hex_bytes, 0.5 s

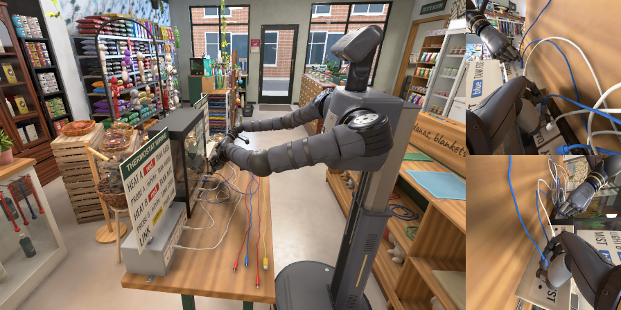R -96 602 1312, -66 75 7, -11 0 -99, 0, tips 18 35 106, 18 57 108, 6 43 66, -10 40 59, -21 40 53. L -120 600 1088, -67 74 -4, -11 -15 -98, 1, tips 18 -35 106, 18 -57 108, 7 -44 66, -9 -41 59, -21 -40 53. Base. Camera 1526, 0 41 91, 100 0 0

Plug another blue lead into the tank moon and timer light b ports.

7E87FE81C800800800FFF80B8777B381779E7B080180D7EF7FA80B7F47F88187E37E1807820800800800FFF81577F7A581E86B7A68007F37EF7FA7F57F47F97EF7EE800800800
